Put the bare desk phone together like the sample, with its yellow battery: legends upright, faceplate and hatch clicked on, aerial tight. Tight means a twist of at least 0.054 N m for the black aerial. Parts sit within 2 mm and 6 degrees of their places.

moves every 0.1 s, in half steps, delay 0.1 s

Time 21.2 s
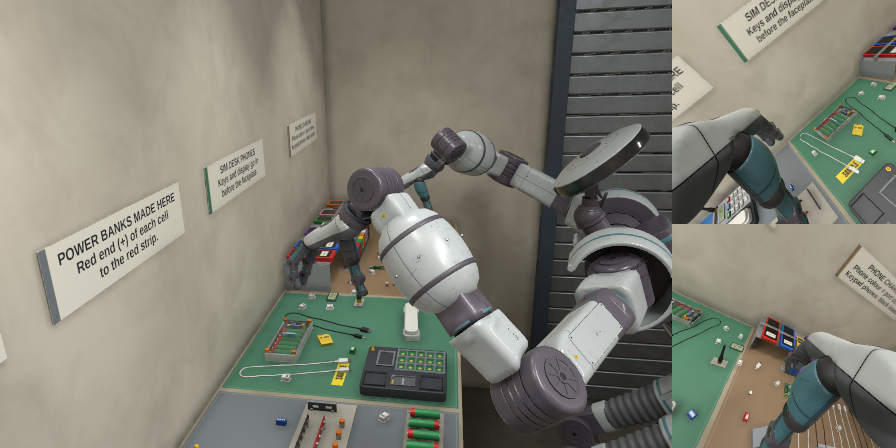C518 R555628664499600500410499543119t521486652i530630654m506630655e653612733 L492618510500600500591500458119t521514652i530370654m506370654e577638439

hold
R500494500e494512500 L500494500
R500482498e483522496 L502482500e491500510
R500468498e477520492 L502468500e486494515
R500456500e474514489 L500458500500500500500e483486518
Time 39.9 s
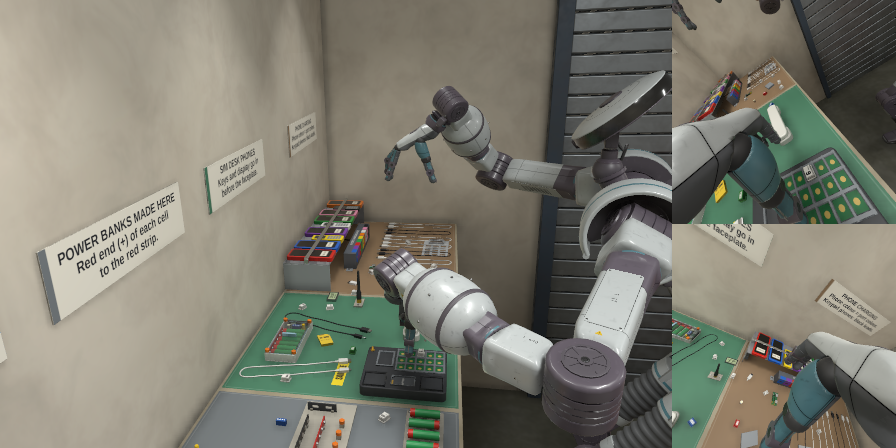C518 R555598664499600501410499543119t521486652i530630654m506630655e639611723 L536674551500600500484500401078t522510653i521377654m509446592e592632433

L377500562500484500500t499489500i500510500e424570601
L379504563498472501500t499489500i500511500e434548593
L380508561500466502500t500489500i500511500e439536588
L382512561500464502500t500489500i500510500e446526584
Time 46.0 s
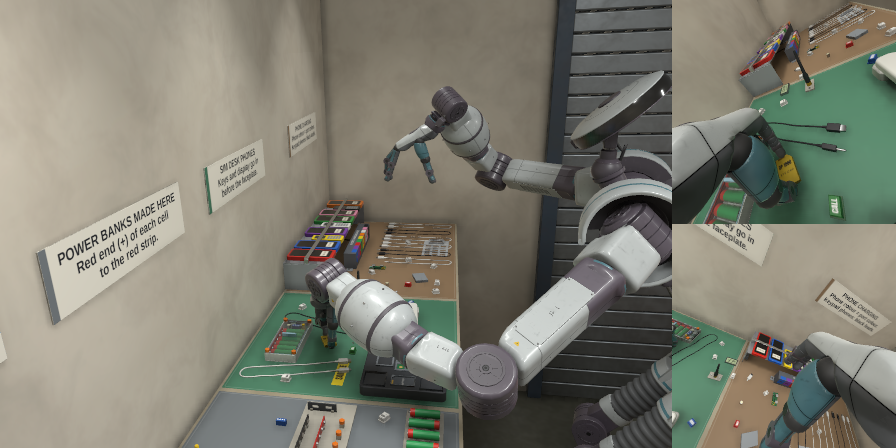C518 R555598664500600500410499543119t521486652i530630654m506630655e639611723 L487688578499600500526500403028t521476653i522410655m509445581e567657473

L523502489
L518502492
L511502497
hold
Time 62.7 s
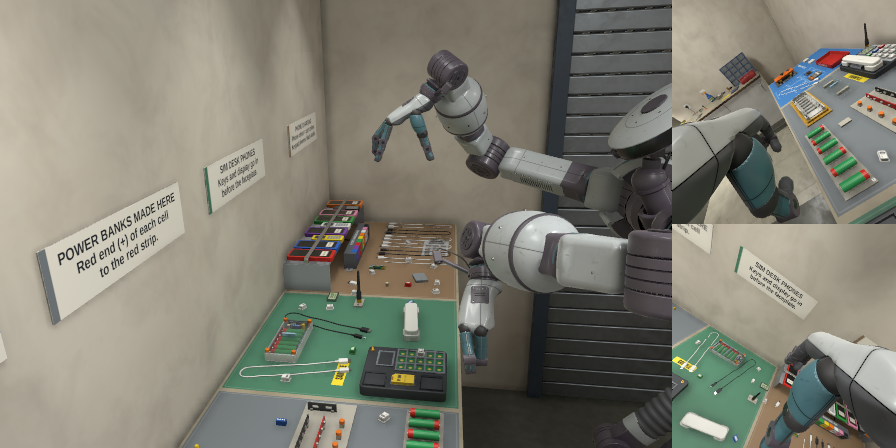C518 R545572620500600500402500521119t521486652i530630654m506630654e622591686 L561654487499600494527506596029t524476633i525408635m509445593e605574413

L504518633502542500500e429460604
L502520634502542500500e434462609
L502518634502542500500e439480606
L502518634502542499500e445488604
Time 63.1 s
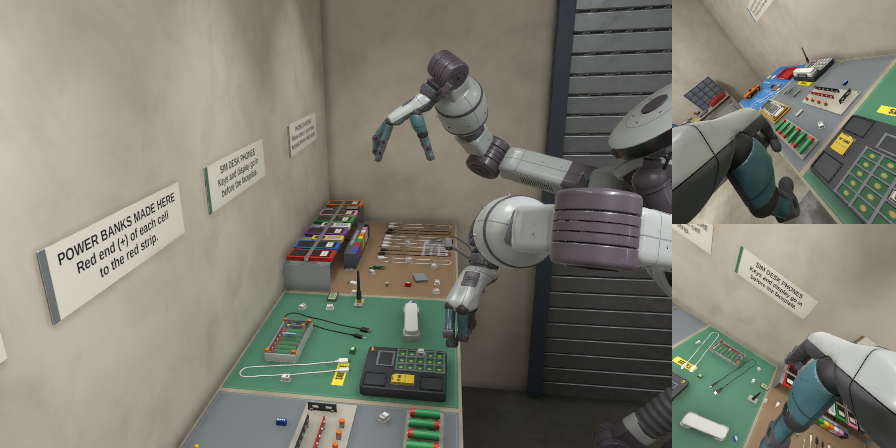C518 R545572620500600500402500521119t521486652i530630654m506630654e622590686 L563658520497600495559506580029t524476633i525408635m509445593e586565443

L502518634504542499500e453494608
L502518634504542501500e458498605
L502518632502542500500e462502602
L502518632502542500500e469504601
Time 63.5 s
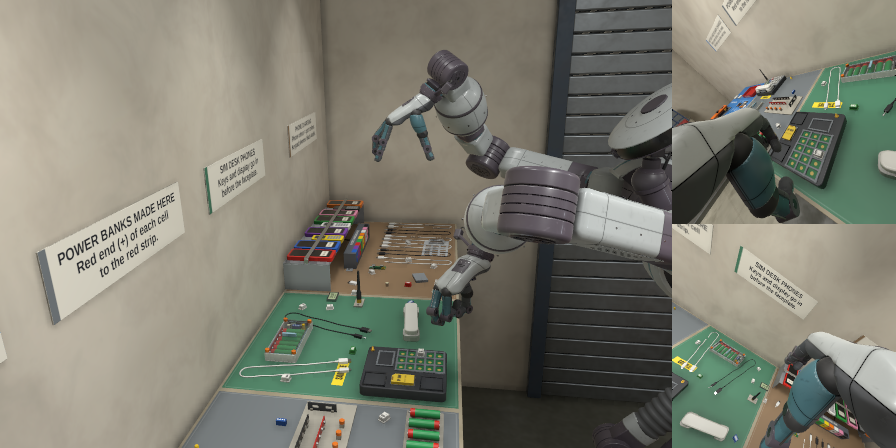C518 R545572620500600500402500521119t521486652i530630654m506630655e622590686 L563662546496600496579505561029t524476633i525408635m509445593e578564461

L502518634504542501500e475508601
L502518634504542501500e474526586
L500518634502542500500
L498518631502540500500
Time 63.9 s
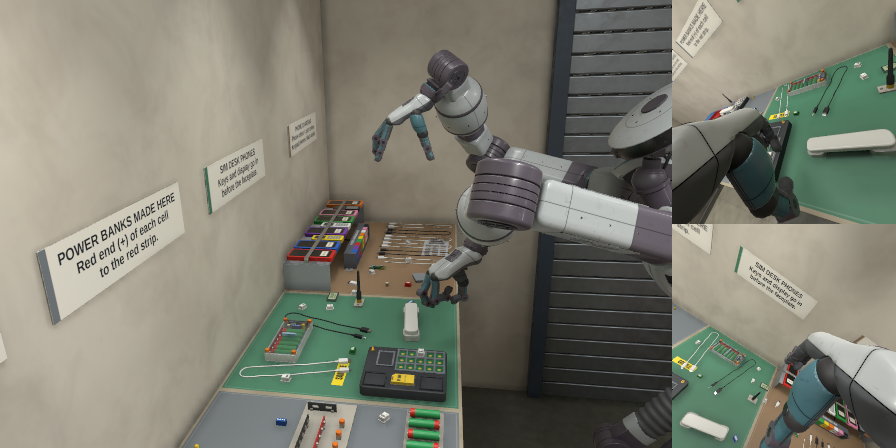C518 R545572620500600500402500521119t521486652i530630654m506630655e622590686 L565666575496600497594505534029t524476633i525408635m509445593e571567484

L500516634504536501500e491516593
L502518634504524501500e496518606
L499516636e500524615
L499518636e507528621
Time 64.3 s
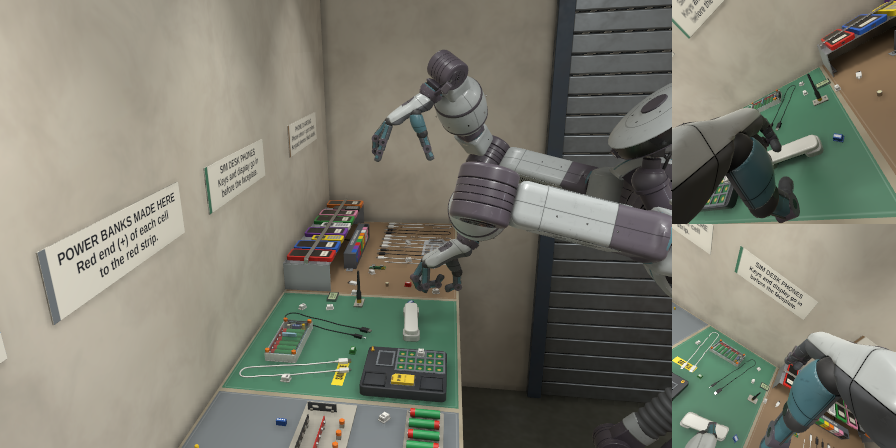C518 R545572620500600500402500521119t521486652i530630654m506630655e622590686 L565670604496600499599505510029t524476633i525408635m509445593e569572505

L499518636e513532621
L500520634501502502500e512560610
L500516634e507606595
L500522632e511644589
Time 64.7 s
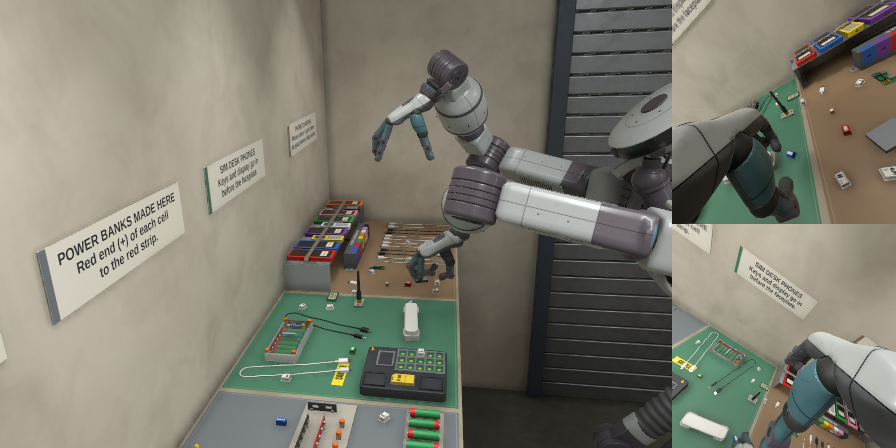C518 R545572620500600500402500521119t521486652i530630654m506630654e622590686 L566674634496600499600504508029t524476633i525408635m509445593e572581532

L496526631e526650593
L497530619e539638590
L500530601e545600583
L500526576e540556563
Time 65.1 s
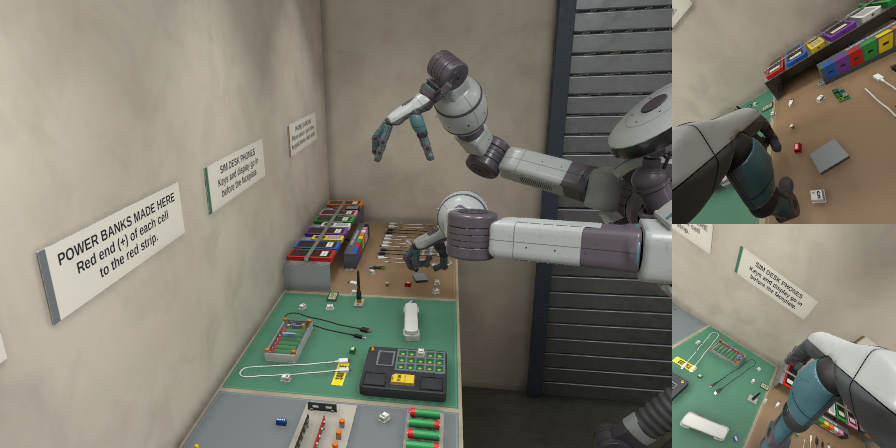C518 R545572620500600500402500521119t521486652i530630654m506630654e622590686 L567680662496600498600504508029t524476633i525408635m509445593e578612552

L498518551e530536545
L496510526e516522520
hold
hold
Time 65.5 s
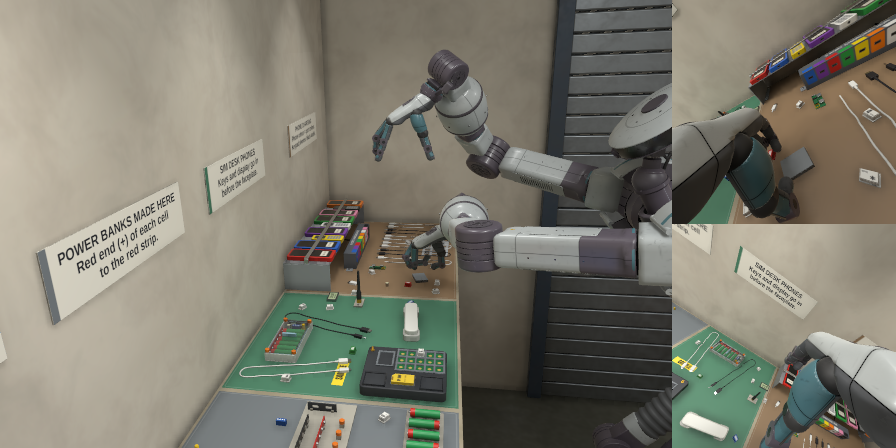C518 R545572620500600500402500521119t521486652i530630654m506630655e622591686 L568684675495600499600505508029t524476633i525408635m509445593e585621563

hold
hold
hold
L489516510500498500500
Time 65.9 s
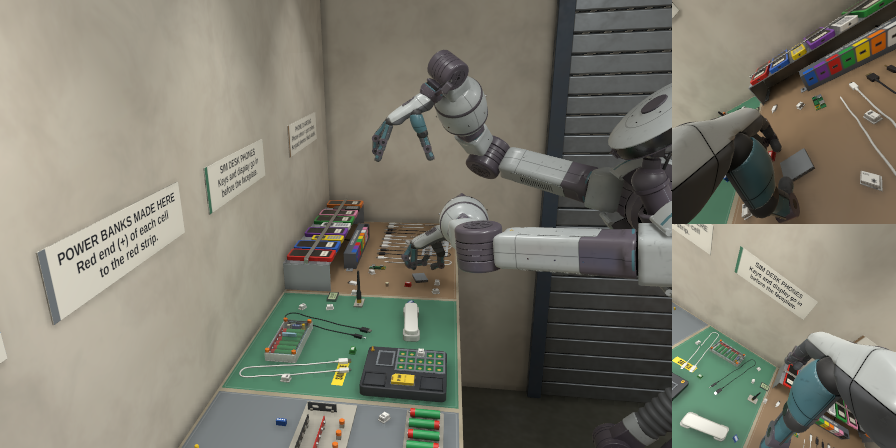C518 R545572620500600500402500521119t521486652i530630654m506630654e622591686 L567684675495600499600505508029t524476633i525408635m509445593e584621563

L482532516
L486536513
L497528505e508528502
L500520500e505532497
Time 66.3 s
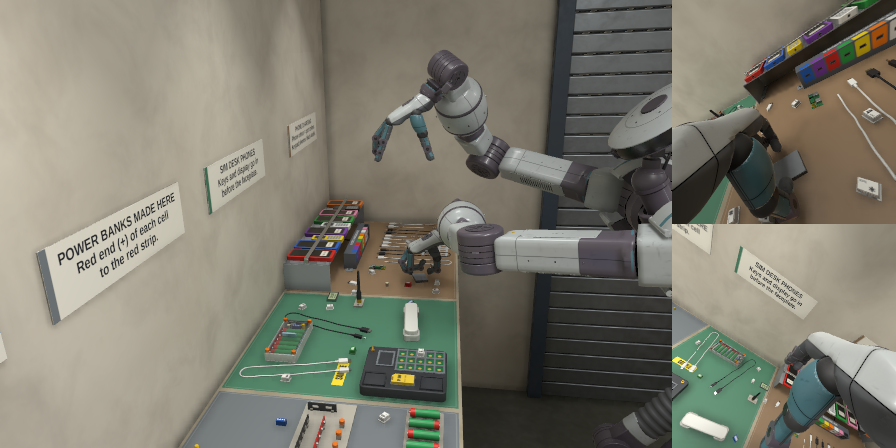C518 R545572620500600500402500521119t521486652i530630654m506630655e622591686 L565690677495600499599505509029t524476633i525408635m509445593e587624565

L500514498e503528495
hold
hold
hold
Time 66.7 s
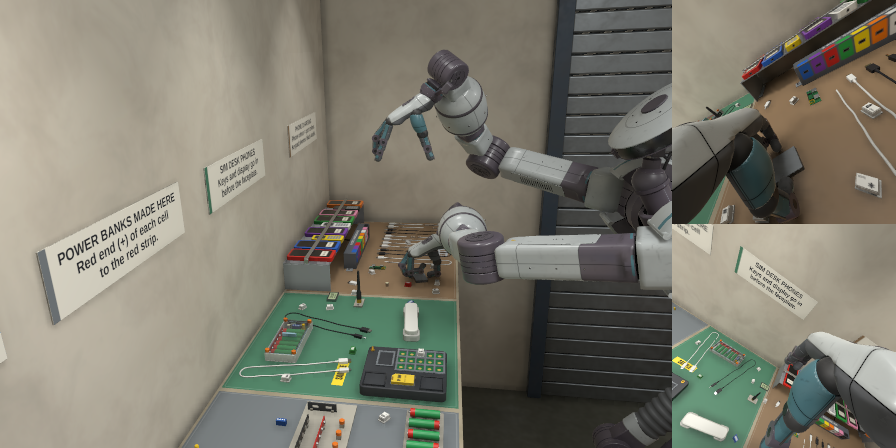C518 R545572620500600500402500521119t521486652i530630654m506630654e622591686 L565692677495600499599505509029t524476633i525408635m509445593e587629565

hold
Lt500497500i500503501
Lt500496500i500505501
Li500505500
Lt500496500i501505500
Lt500496500i501506500
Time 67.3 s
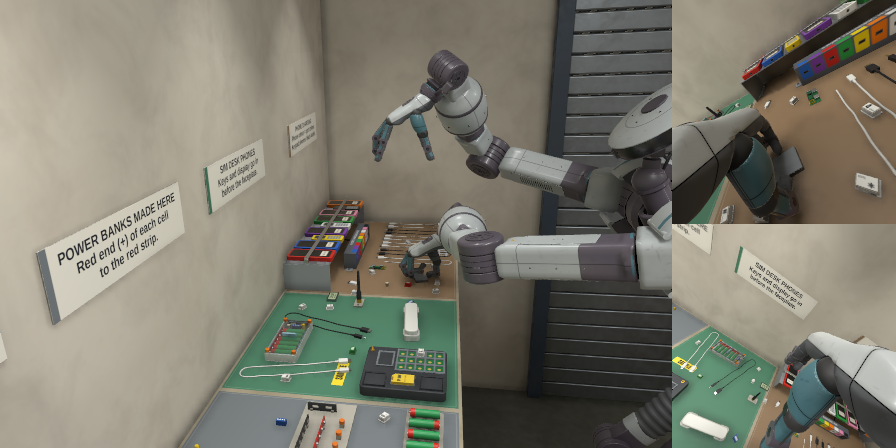C518 R545572620500600500402500521119t521486652i530630654m506630654e622591686 L565692677495600499599505509024t524473633i525412636m509445593e587629565

hold
Lt500501499i500501499
Lt500498498i500503498m500500498
Lm500500497
Lt501496499i501504499m500501496
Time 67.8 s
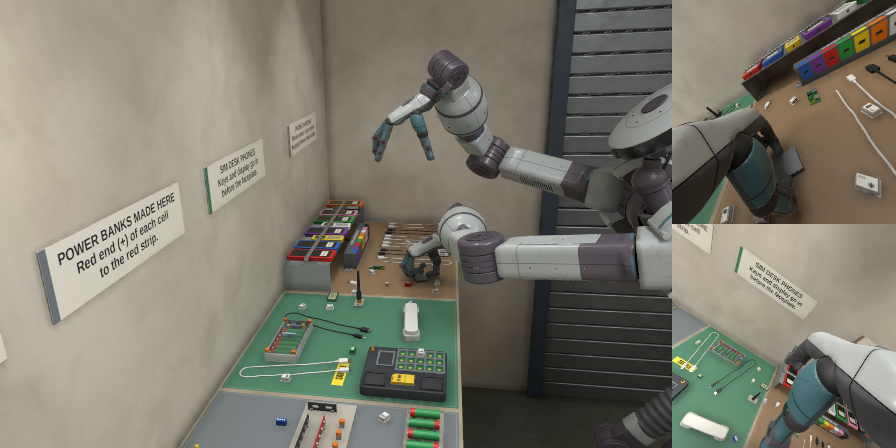C518 R545572620500600500402500521119t521486652i530630654m506630654e622591686 L565692677495600499599505509021t524472633i525415635m509445593e587629565

Lt500496499i501505498m500500496
Lt500496499i501506498m500500496
Lt500495499i501507498m500500497
L500494500t500494498i501508498m500500497
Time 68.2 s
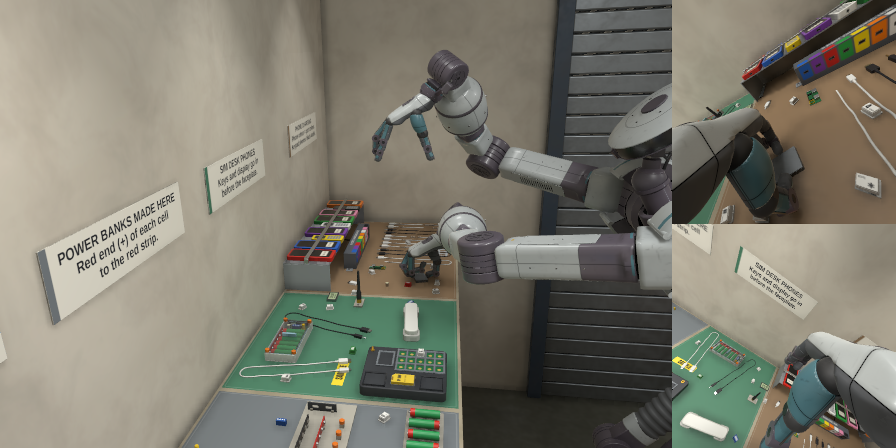C518 R545572620500600500402500521119t521486652i530630654m506630655e622591686 L565692677495600499599505509020t525471633i526415635m509446588e587629565

L500484500
L499470489500506500500t500493497i501509497m500499497
L493458471500514500500
L485454443500528500500t500492497i501510496m500500497
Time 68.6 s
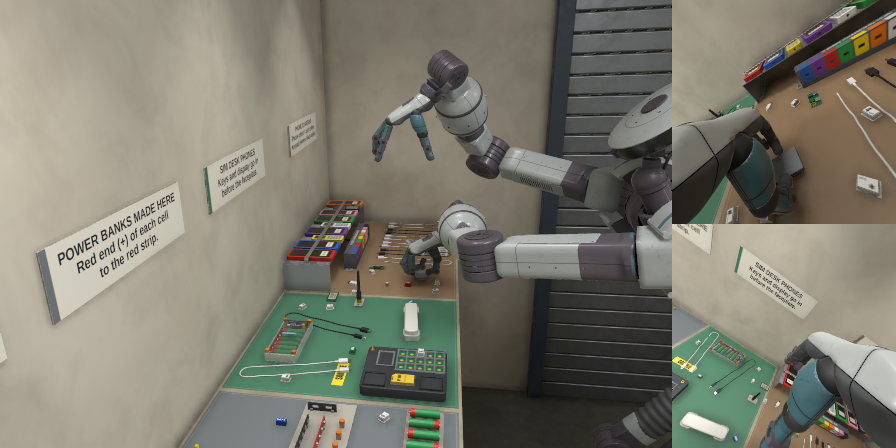C518 R545572620500600500402500521119t521486652i530630654m506630655e622591686 L565688675495600499600506505020t525471634i525415636m509445584e584627560

L480458413500544498500e429470369
L475462393500554498500t500491497i502511496m500500498e426468340
L475470385500558498500e438474326
L476480383500560498500t500489496i502512495m500499498e454482322
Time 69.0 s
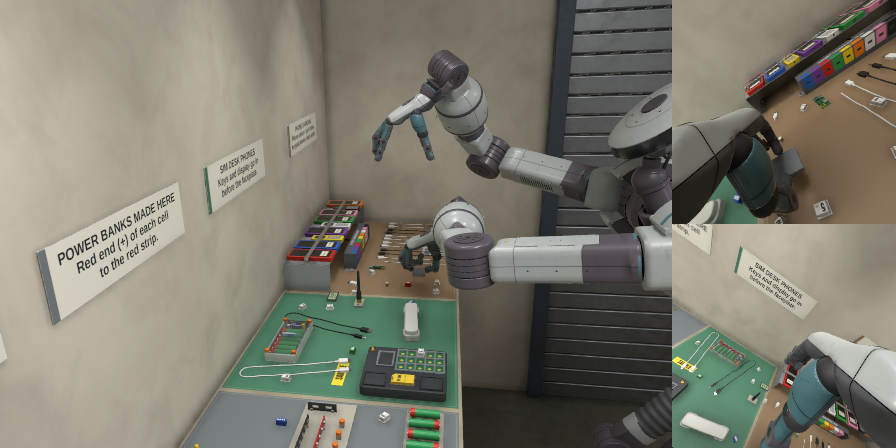C518 R545572620500600500402500520119t521486652i530630654m506630654e622591686 L561679659494600501597506477020t525471634i525415636m509445582e572622538

L474484382500562498500e470484322
L475490378499564498500e485486319
L474494374499566496500e499486321
L472498373501566496500e512484328
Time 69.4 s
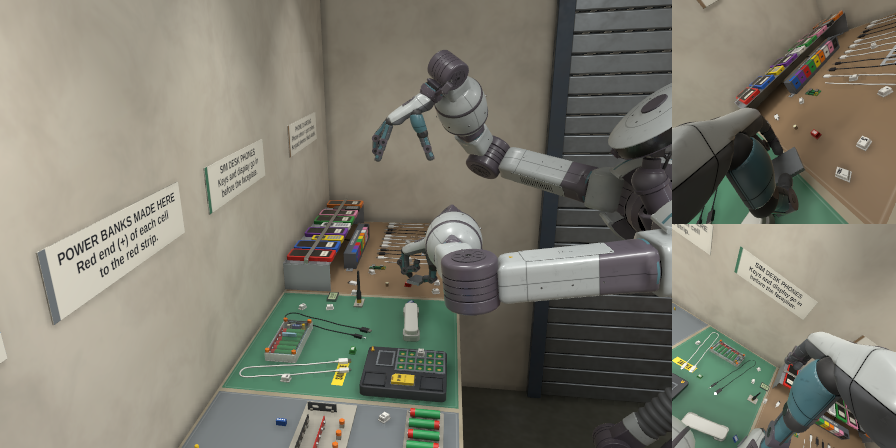C518 R545572620500600500402500521119t521486652i530630654m506630655e622591686 L555675631494600503572506431021t524471634i525415636m509444580e565617491

L474498382501562496500e521476351
L476498391501556496500e524464376
L476498399501552496500e526468395
L477502404501550496500
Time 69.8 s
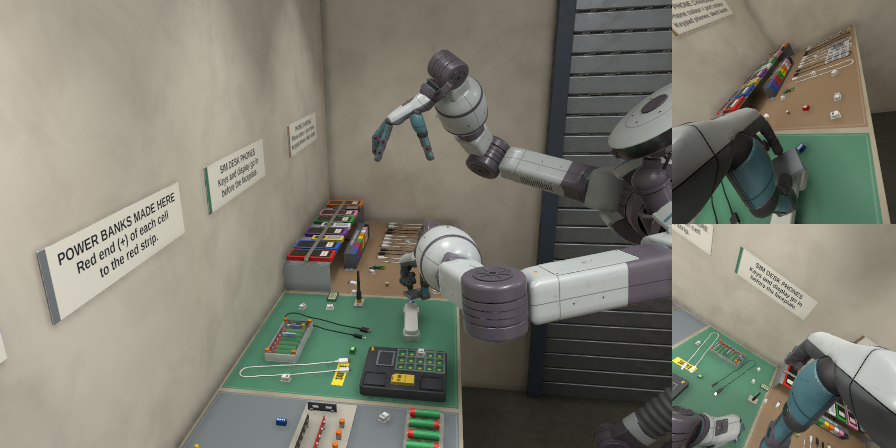C518 R545572620500600500402500520119t521486652i530630654m506630654e622591686 L549675606497600505536506407021t524471634i525415636m509444580e570611463

L476500405500550498500
L477500404500550498500
L477500400499550498500e533566442
L475500393499544498500
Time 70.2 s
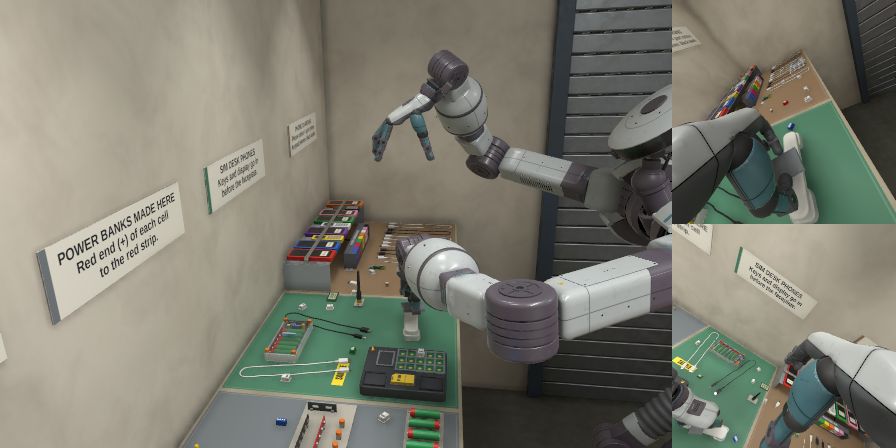C518 R545572620500600500402500520119t521486652i530630654m506630655e622591686 L544675585498600506499506400021t524471634i525415636m509444580e576618447

L473504384499528496500
L471502375499514498500
L472502372499506498500e548500423
L472502372e549492426
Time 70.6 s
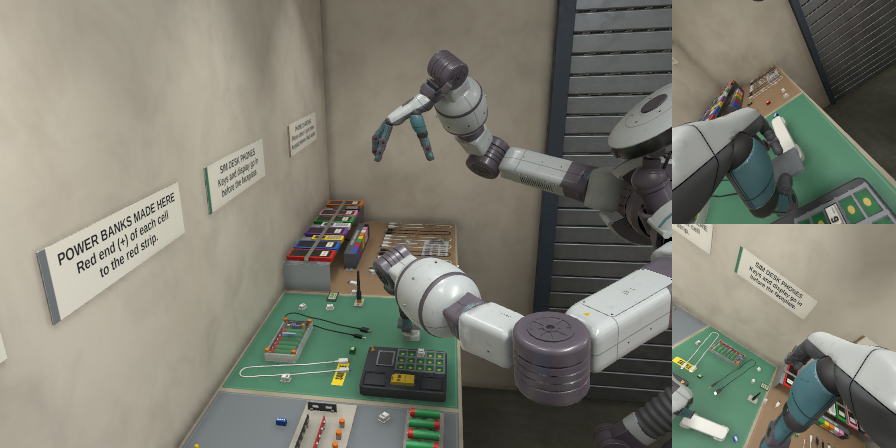C518 R545572620500600500402500520119t521486652i530630654m506630655e622591686 L539675559500600506480506402021t524471634i525415636m509444580e585622432

L472504372e550494432
L473510378e547498442
L475522393e540502454
L480526413e531504466
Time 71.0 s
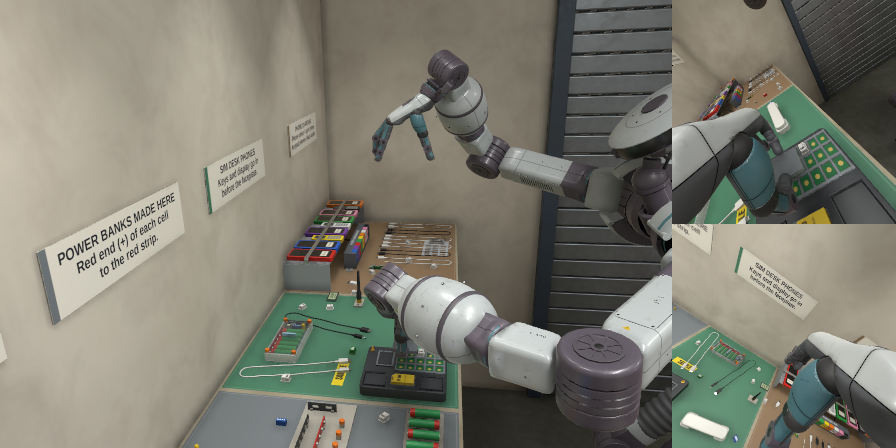C518 R545572620500600500402500520119t521486652i530630654m506630655e622591686 L534676536501600506480506402021t524471634i525415636m509444580e594621421

L485522435e522502477
L492514459
L496506483
L499502498
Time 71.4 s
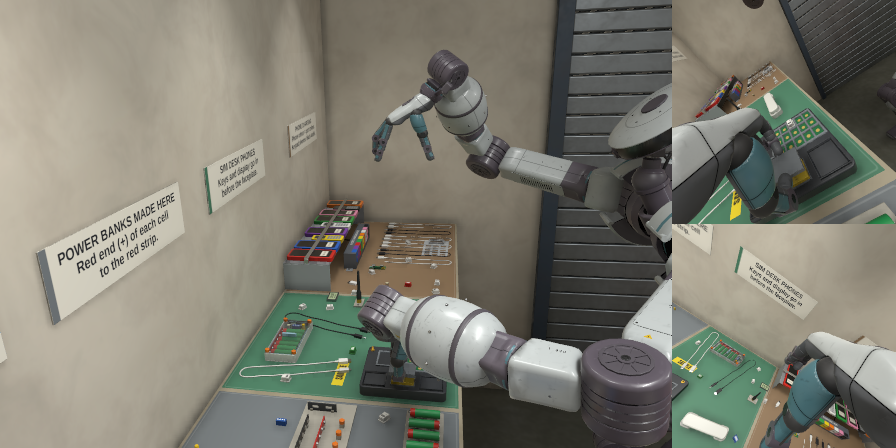C518 R545572620500600500402500521119t521486652i530630654m506630655e622590686 L530680521501600506480506402021t524471634i525415636m509444580e599622415

hold
hold
L498508500487500493500
L498514500479500486500
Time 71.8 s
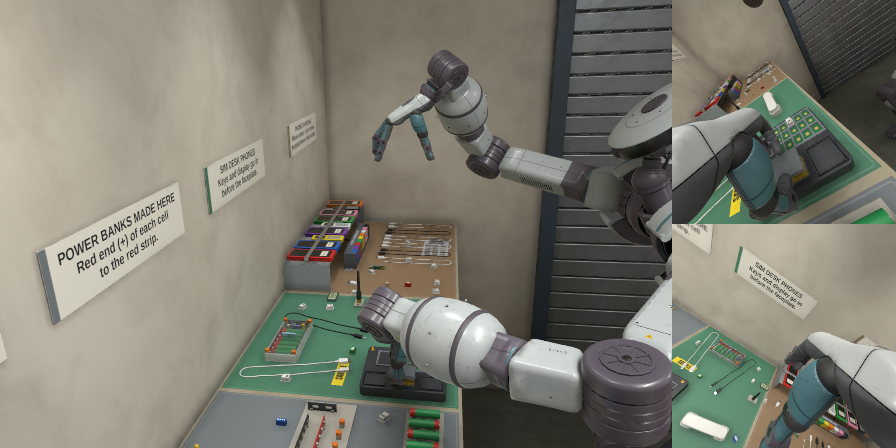C518 R545572620500600500402500521119t521486652i530630654m506630655e622591686 L530680520501600505480505402021t524471634i525415636m509444580e599622415

L498516501484502490500
L500516502
L500510498
hold
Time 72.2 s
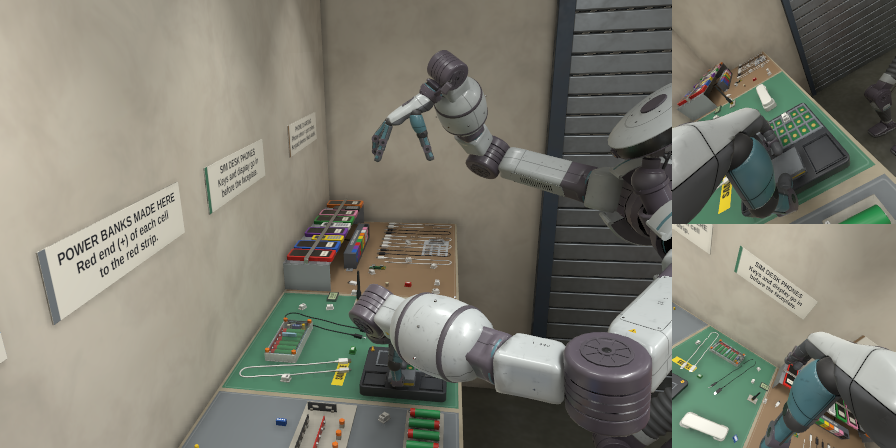C518 R545572620500600500402500521119t521486652i530630654m506630655e622591686 L530684520508600495479497402021t524471634i525415636m509444580e595622420

L501502496
L503502497
L502502499503500503500
L500502498507500504500
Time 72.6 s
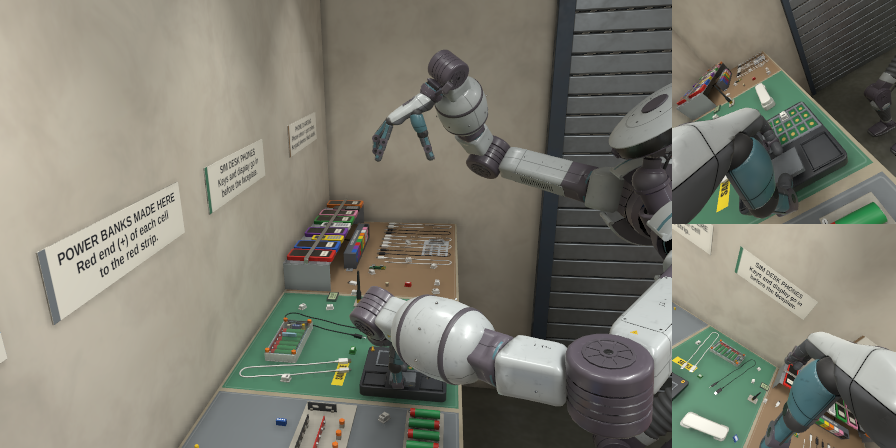C518 R545572620500600500402500520119t521486652i530630654m506630654e622590686 L530684519508600495479497402021t524471634i525415636m509444580e595622419

L501502496509500504500
L500502498509500504500
L500502500506500501500
hold
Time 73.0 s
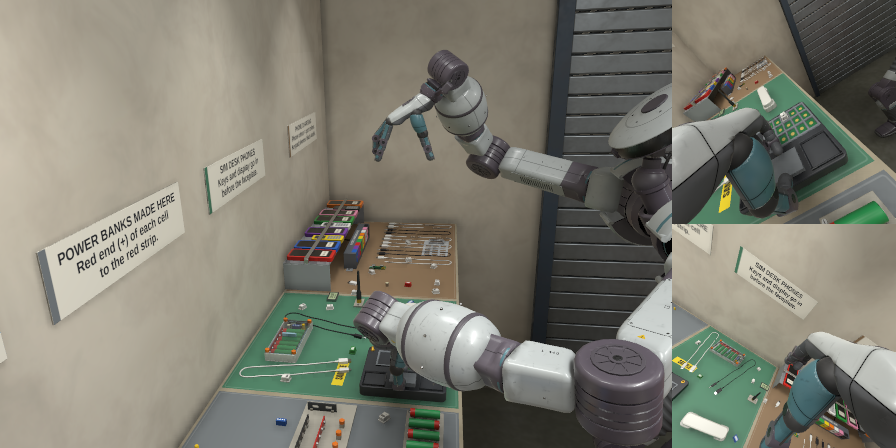C518 R545572620500600500402500521119t521486652i530630654m506630655e622591686 L530685519504600501479502402021t524471634i525415636m509444580e598623417

hold
L500502502
L500504500
L500506500
L500510500
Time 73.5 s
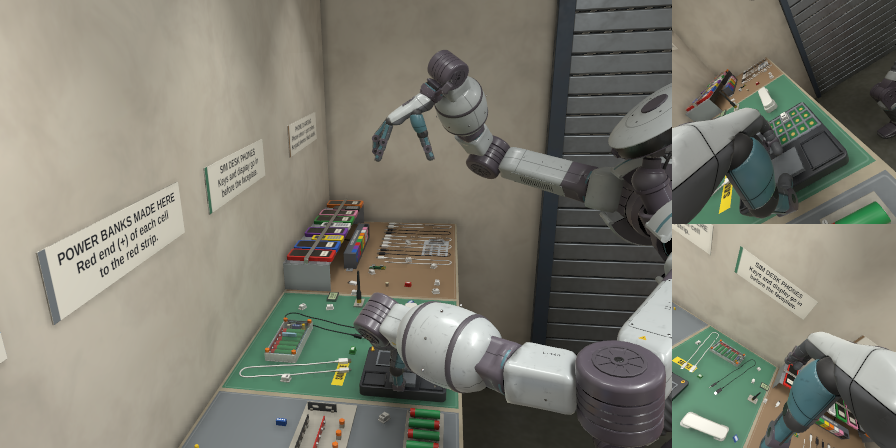C518 R545572620500600500402500521119t521486652i530630654m506630655e622590686 L530685519505600502479503402021t524471634i525415636m509444580e598624417

L500512500
L500514500
L500516500
L500518500
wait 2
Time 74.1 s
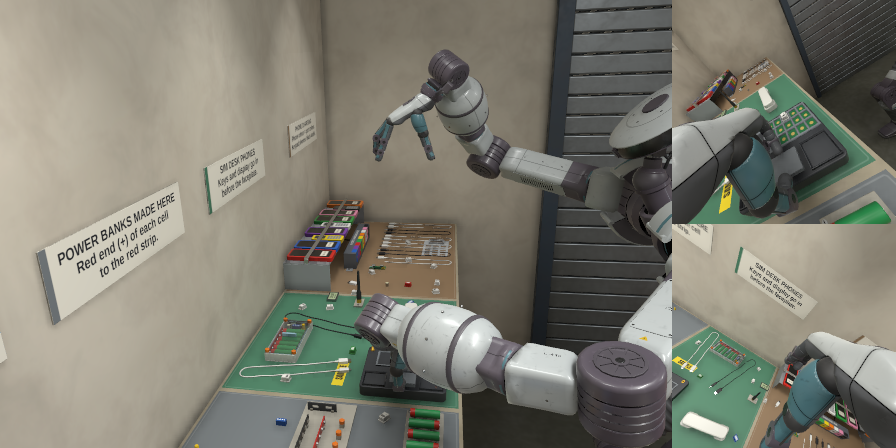C518 R546572620500600500402500520119t521486652i530630654m506630655e622591686 L530685519504600502479503402021t524471633i525415635m509444580e598624417

L500520500
L500524500
L500526500
L500528500500500498500
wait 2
L500512502t500492498i501509498m500500499e498496501
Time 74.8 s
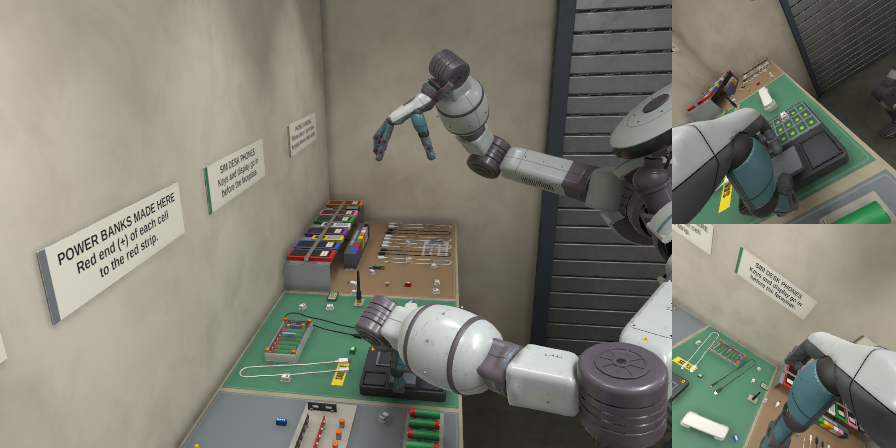C518 R546571620500600500402500521119t521486652i530630654m506630655e622591686 L530685519504600503480504402021t524471633i525414634m509444580e598625416

L500500502t500497499i500503499e498490500
L500498502t500501500i500499500m500500501
L500496500m500500501
L500486500t500502500
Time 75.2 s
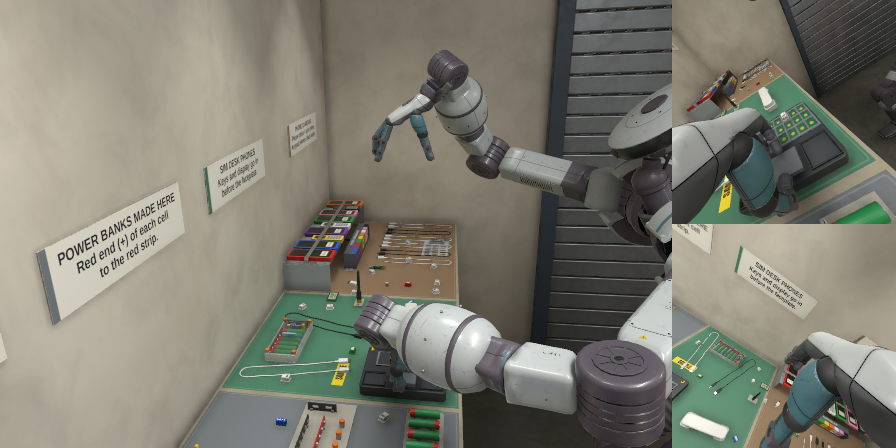C518 R545572620500600500402500521119t521486652i530630654m506630655e622591686 L530685519505600502480503402021t525471633i525414635m509444579e598623416

L500478500t500502500i500497500m500500501
L500474500t499504500i499495500m500501506
L500476500i499495500m500500507
L500486500t500502500m500500507
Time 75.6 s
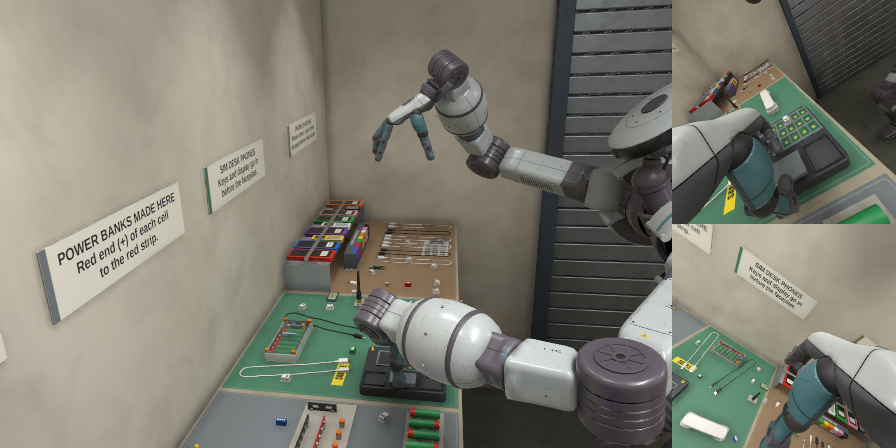C518 R545572620500600500402500521119t521486652i530630654m506630655e622591686 L530681519505600502479503402025t524474633i525411635m509445581e598622416

L500496500m500500507
Lm500501506
hold
L500502500500500502500t500498500i500501500
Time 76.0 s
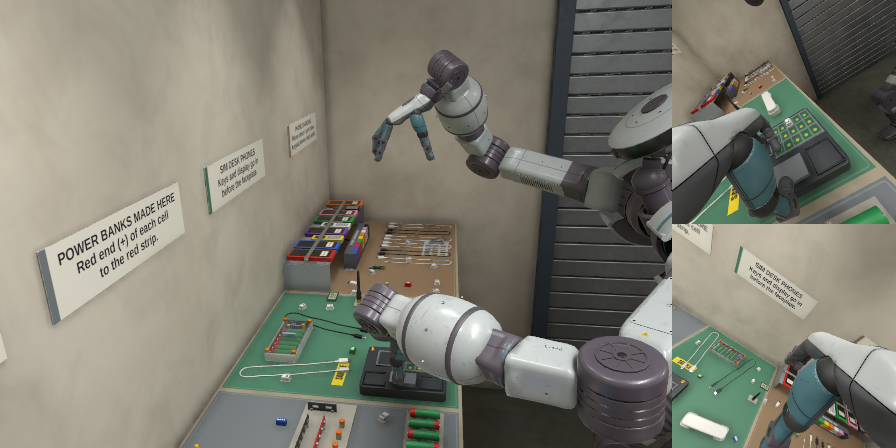C518 R545572620500600500402500521119t521486652i530630654m506630655e622591686 L530679519505600502480503402028t524476633i525408635m509445591e598621416

L500512500497500505500t500495500i501505500
L501520502496500509500
L501516502t500496500i501505500
Lt500497500i500504500
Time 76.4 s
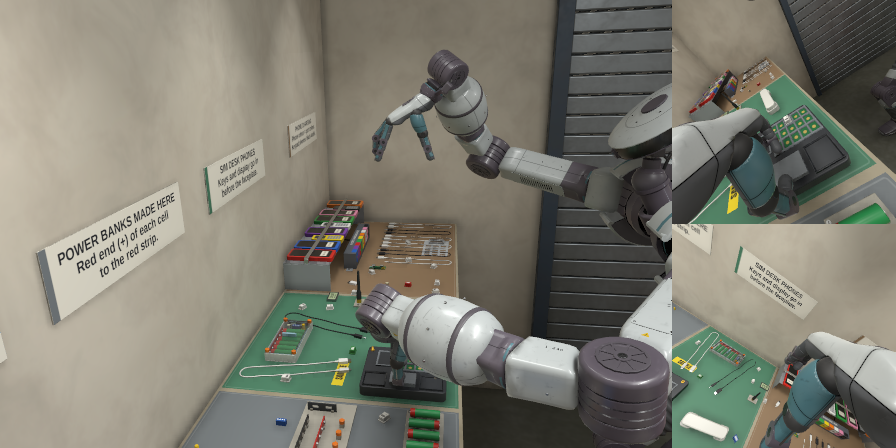C518 R545572620500600500402500521119t521486652i530630654m506630655e622591686 L530682520500600500479500402022t524471633i525413635m509446592e598622416

Li500504500
Lt500498500i500504500
Lt500498500i501504500
Lt500497500i501504500
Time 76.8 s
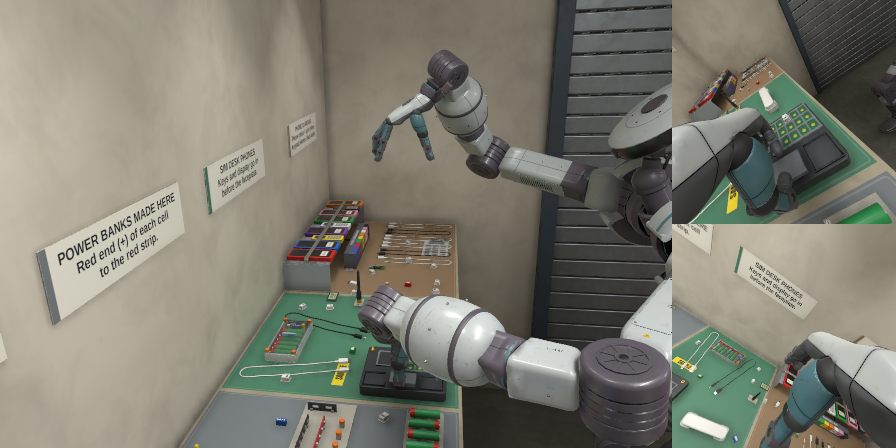C518 R545572620500600500402500521119t521486652i530630654m506630655e622591686 L530682520500600500479500402017t524469633i526417635m509446592e598622415

Lt500497500i501504501
Lt499497500i500504501
Lt500497500i500504500
Lt500497500i500505500
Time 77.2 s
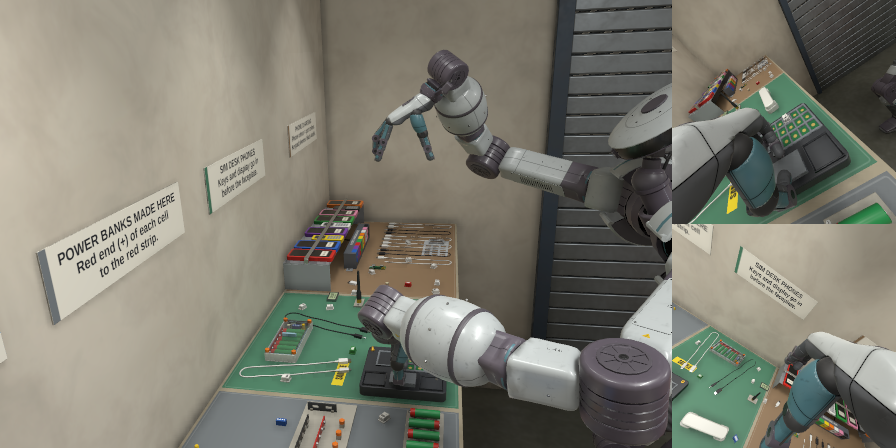C518 R545572620500600500402500521119t521486652i530630654m506630654e622591686 L530682520500600500479500402011t524465633i526422636m509446592e598622415

Lt500496500i501505500
Li501505500
Lt500497500i501504500
Lt500496500
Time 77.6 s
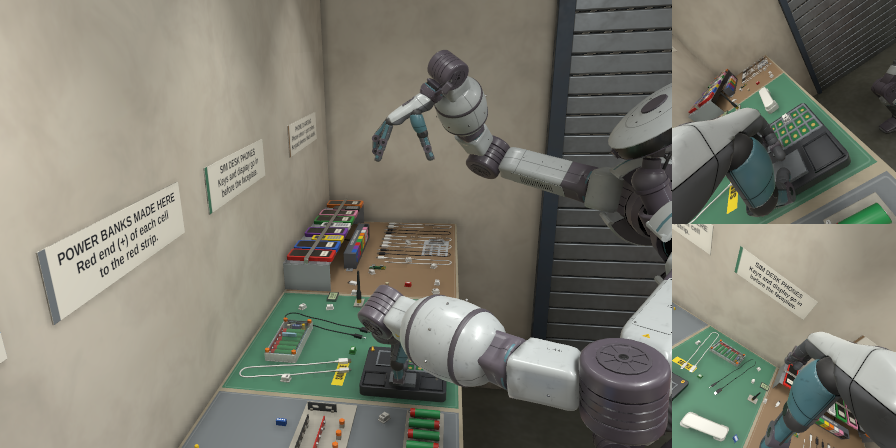C518 R545572620500600500402500521119t521486652i530630654m506630655e622591686 L530682520500600500479500402005t524462633i527427636m509446592e598622415

Lt500496500i500501500
Lt500495500
Lt500495500
Lt500499499i500502499
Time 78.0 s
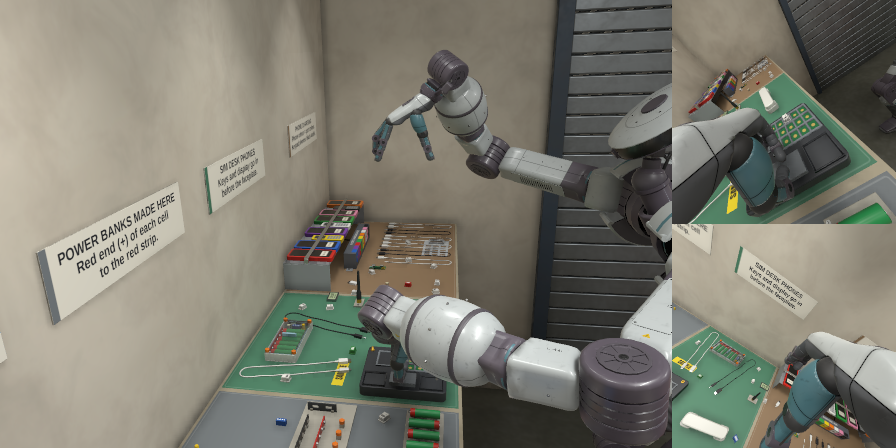C518 R545572620500600500402500521119t521486652i530630654m506630654e622591686 L530682520500600500479500402000t524457634i527430635m509446592e598622415

Lt500497498i500505498m500500498
Lt500500499i499500500m500500501
Lt500497499i500502499m500500499
L500504500t500499501i500497501m500500501
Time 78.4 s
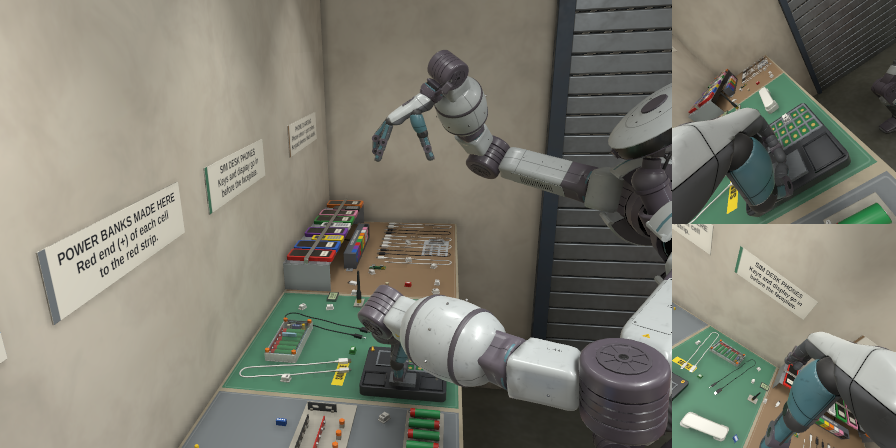C518 R545572620500600500402500521119t521486652i530630654m506630655e622591686 L530682520500600500479500402000t524454632i527432635m509446592e598622415

L500508500
L500510500
L498510500
L500508500
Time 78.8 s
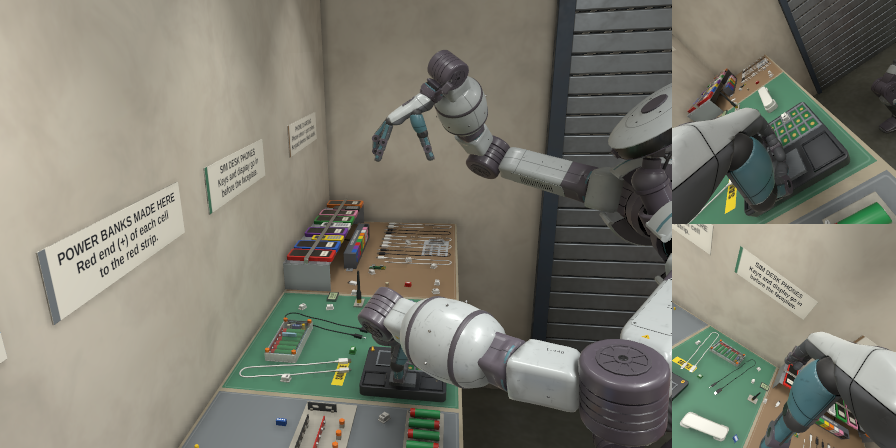C518 R545572620500600500402500521119t521486652i530630654m506630654e622591686 L530683520500600500479500402000t524453633i528430635m509446592e598623416

L500506500
L500508500i499500501
L500510500
L500512500
